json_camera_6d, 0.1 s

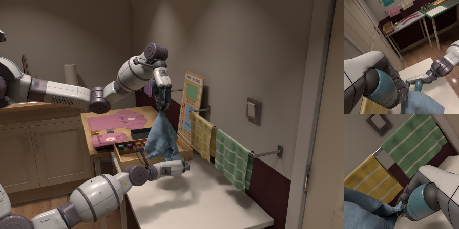R 38 210 1307, 33 -6 94, 94 5 -33, 0, tips 16 51 153, 27 65 155, 6 66 155. L -49 -35 1273, -4 96 27, -45 -26 86, 0, tips 21 -49 153, 29 -61 154, 6 -60 154. Base. Camera 1543, -1 -95 -31
{"right": {"position": [0.038, 0.210, 1.307], "rotation": [0.028, -0.997, -0.071, 0.942, 0.050, -0.331], "gripper": 0.000, "thumb": [0.016, 0.051, 0.153], "index": [0.027, 0.065, 0.155], "middle": [0.006, 0.066, 0.155]}, "left": {"position": [-0.049, -0.035, 1.273], "rotation": [-0.893, 0.083, -0.443, -0.449, -0.258, 0.856], "gripper": 0.000, "thumb": [0.021, -0.049, 0.153], "index": [0.029, -0.061, 0.154], "middle": [0.006, -0.060, 0.154]}, "base": [0.000, 0.000, 0.000]}

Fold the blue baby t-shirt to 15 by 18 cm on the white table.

{"right": {"position": [0.043, 0.204, 1.278], "rotation": [0.016, -1.000, 0.021, 0.966, 0.010, -0.259], "gripper": 0.000, "thumb": [0.025, 0.082, 0.140], "index": [0.028, 0.043, 0.145], "middle": [0.007, 0.055, 0.150]}, "left": {"position": [-0.049, -0.033, 1.274], "rotation": [-0.886, 0.084, -0.457, -0.462, -0.248, 0.851], "gripper": 0.000, "thumb": [0.025, -0.078, 0.141], "index": [0.029, -0.042, 0.145], "middle": [0.007, -0.051, 0.149]}, "base": [0.000, 0.000, 0.000]}
